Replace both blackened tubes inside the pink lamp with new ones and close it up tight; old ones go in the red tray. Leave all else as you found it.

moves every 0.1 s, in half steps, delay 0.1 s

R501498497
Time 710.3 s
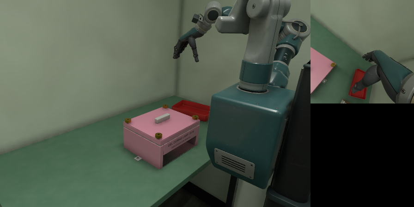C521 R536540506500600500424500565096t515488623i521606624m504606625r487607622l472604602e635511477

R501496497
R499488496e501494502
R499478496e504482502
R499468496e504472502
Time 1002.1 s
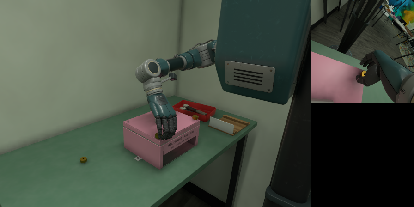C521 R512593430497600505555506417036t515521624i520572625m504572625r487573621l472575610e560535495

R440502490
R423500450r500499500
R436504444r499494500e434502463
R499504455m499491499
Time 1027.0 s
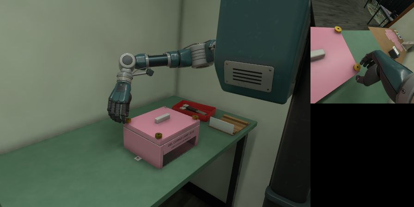C521 R475593451501600505481505402037t515521625i521573626m504573625r487573622l472575609e554536492

R582498522
R523500542
R455500533
R412500516m500501500
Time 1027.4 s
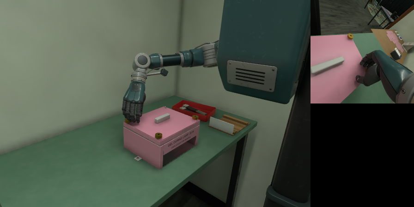C521 R482592456500600505481505402038t515521625i521573626m504574625r489578622l472575609e560536495

R413504503
R470504470m499493499
R536502442m500498500e524504510
R581496470e562500531
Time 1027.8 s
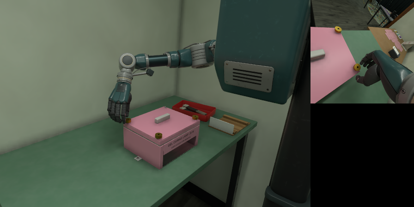C521 R475593451501600505481505402037t515521625i521573626m504573625r487573622l472575609e555536492

R582496522e574494535
R522500540
R452500532
R412500516
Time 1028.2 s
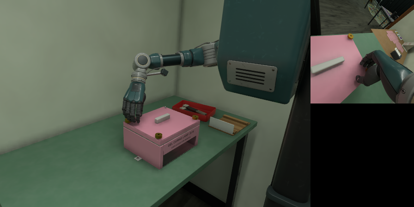C521 R482592456500600505481505402037t515521625i521573626m504573625r489579622l472575609e560535495

R410504505r499494500
R447504478m497493499r500498500
R499506452
R529500468497500502500
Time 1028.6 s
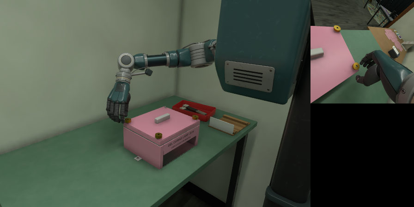C521 R471593452501600505481505402037t515521625i521573626m504572625r488573622l472575609e551536490

R533500502492500503500m500501500
R516502513
R503502505
R498502497500500500500
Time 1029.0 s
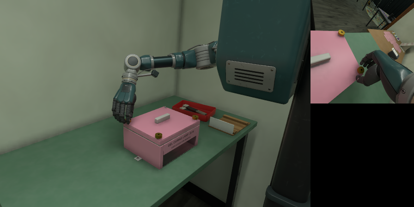C521 R476594454500600502481501402037t515521625i521573626m504573625r488573622l472575609e556538492

hold
Rt500503500i500496500m500497500r500497500l500496500
Rt500505500i500494500m500495500r500495500l500494500
Rt500505500i500494500r500495500l500494500
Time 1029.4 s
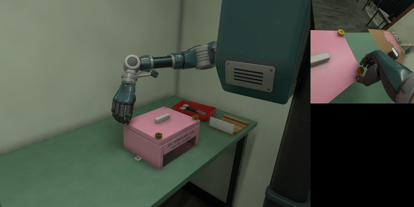C521 R476594453500600501481501402032t515523625i521569626m504571625r488570622l472572609e556538492

Rt500505500i500494500m500495500r500495500l500495500
Rt500505500i500494500m500495500r500495500l500495500
Rt500505500i500499500m500495500r500495500l500495500
Rt500505500m500495500r500495500l500495500
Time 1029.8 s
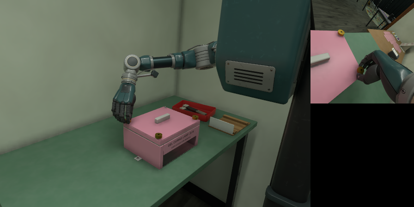C521 R475594453500600501481501402021t515529625i521565626m504565625r488564622l472565609e556538492

Rt500500499m500495500r500495500l500495500
Rt501510497i500490498m500498499r500495500
Rt502519494i500485496m501496498
R502500499500508500500t502521493i500485495m501495497e503494505
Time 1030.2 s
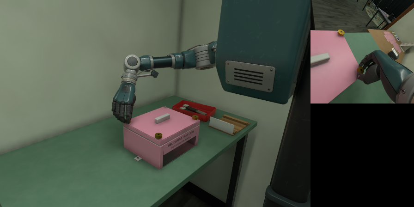C521 R475594453500600501481501402018t515531624i521564626m504564625r488558622l472560609e556538492

R502500499500542500500t502521493m501494498l500499500
R501500497500580500500i498486495m500493497r500499500
R501498497501594502500t504523492i498484495m500492497
R499500498499592503500t508527489i498482494m500490496e556516511
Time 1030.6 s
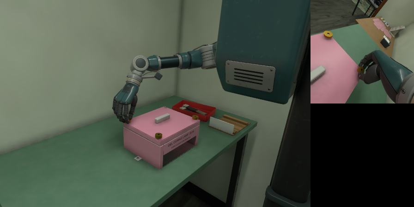C521 R476594453500600502437502422016t509532623i522563626m504565626r488557622l472559609e566537496

R498500497499592503500t511528488i498481493e553556486
R498498497501594502500t513528488e545584463
R499498498501574502500t515528488m501489495
R497498499501536502500t516528489
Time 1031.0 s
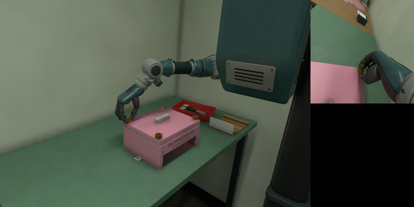C521 R476594453500600501405500469015t509533623i522562625m503564625r488557622l472559609e574548492

R497498502
hold
R499500498500500500500
hold
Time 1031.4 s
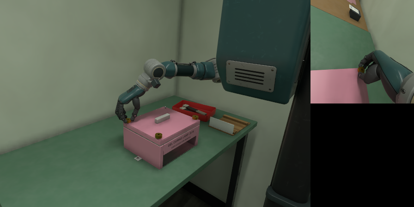C521 R476594453499600501403500477015t512533623i522562625m504565625r488557622l472559609e575551490

hold
Rt512527488m501487495
hold
Rt509521492i498487495m501490496
Rt502508498i499496499m500497499
R500498500t499500500i500501500m500501500r500501500l500501500
R500496500t499499500i500501500m500501500r500502500l500502500
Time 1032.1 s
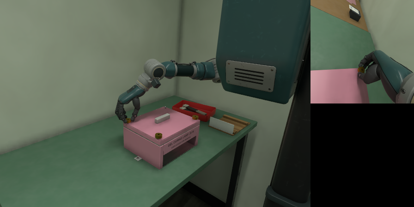C521 R476594453499600500403499477017t513532624i523562626m503566626r488557622l472559609e575551491

Rt500498500i500502500m500502500r500503500l500503500
R499496498t500498500i500502500m500502500r500503500l500503500
R499494498t501494500i499505500m500505500r500507500l500507500
R501482497t502489500i499511499m500509499r500512500l500512501
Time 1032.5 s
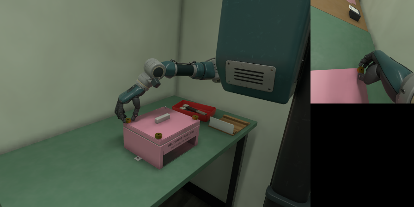C521 R476593453499600501403500477022t512530624i523566626m503569626r488560622l472563609e575551491

R503470498i498510499m501506499r500512500l500513500
R513464508500496500500i499505500m501502500r500509500
R527462523500492500500r500505500
R549462544500488500500
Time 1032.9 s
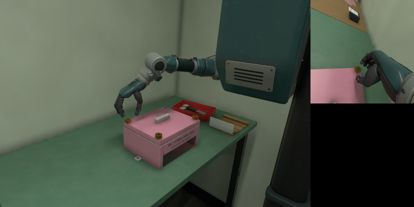C521 R479586456499600501403499475040t514520624i521575626m504575625r488574622l472577609e577547494

R566466559499488498500t501500501i500499500
R574476566499488498500
R574484566500488500500
R574490566500488500500
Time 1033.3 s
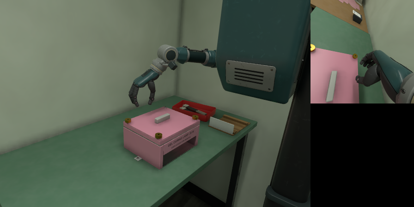C521 R494580470499600501406499466040t515519625i521575626m504574626r488575622l472577609e595538499

R575496568501488497500
R576502570501488497500
R576510570500490500500
R575520568500490500500
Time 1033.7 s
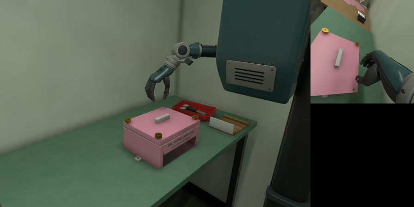C521 R511581485500600501409500458040t515520625i521575626m504574626r488575622l472577609e613530499

R571528566500488500500
R569538562500488500500
R565548560502490499500
R557562553502490499500
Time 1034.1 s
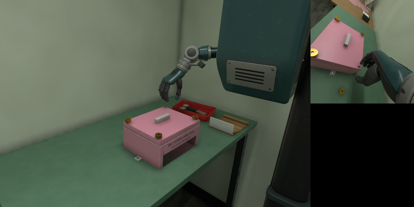C521 R526589500500600500413500450040t515520625i521575626m504574626r488575622l472577609e623526497

R549574544502490499500e508506494
R538586532500492500500
R527590523500494500500
R516580509502494499500
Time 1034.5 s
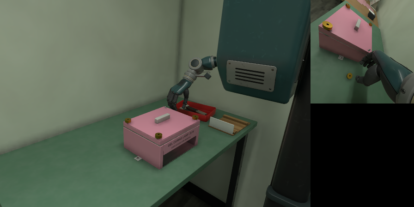C521 R534607508500600500416500445040t515520625i521575626m504574626r488575622l472577609e623530495

R507558503
R502532499
hold
R501498497
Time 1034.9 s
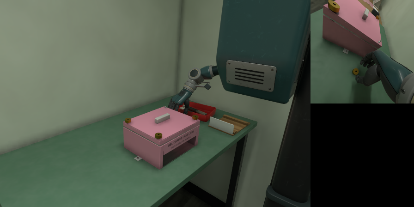C521 R535615509500600500417500444040t515520625i521575626m504574626r488575622l472577609e621534495

hold
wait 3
R498498497
hold
hold
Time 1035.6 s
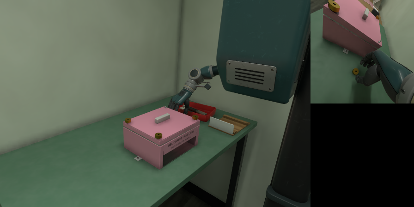C521 R535615509500600501417500444040t515520625i521575626m504574626r488575622l472577609e621534495

hold
R504520495
R506540494498500501500
R503542493
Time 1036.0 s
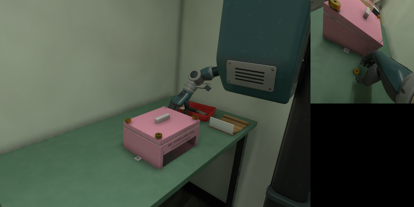C521 R536620508500600500417500444040t515520625i521575626m504574626r488575622l472577609e620536494

R501532497
R501518497
hold
R501498497
